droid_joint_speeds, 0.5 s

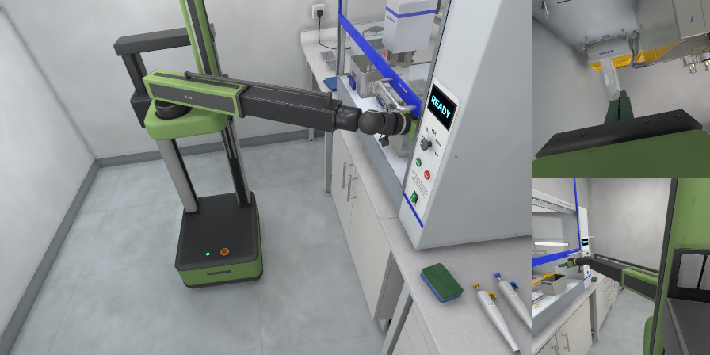R joints -56 310 66 -39 -71, 498 937 161, -5 97 -25, -100 -5 0, 1. Torso joints 726. Camera 1292 384 768, -74 -2 -67, 8 99 -12

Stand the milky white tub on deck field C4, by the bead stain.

[0.00, 0.001, -0.03, -0.01, 0.02, 0.97, -0.100]
